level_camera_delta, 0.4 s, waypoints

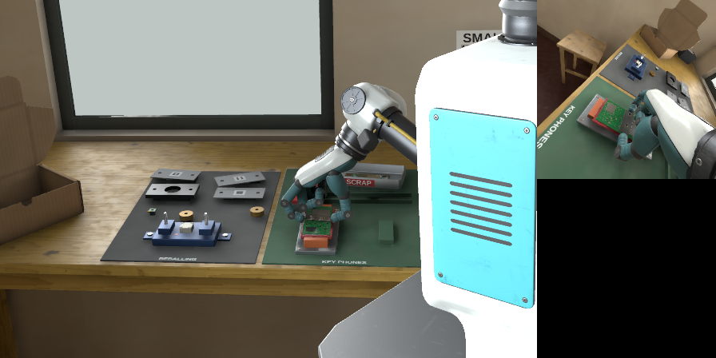R 57 619 1260, -1 99 -11, -99 0 12, 28, tips 16 18 107, 16 76 108, 6 45 64, -10 42 58, -22 41 52. Base. Camera 1429, -2 39 92, 100 5 0

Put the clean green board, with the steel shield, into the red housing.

R500496499500500500505t500495502i500502500m500500500r500500500l500500501 B500500500
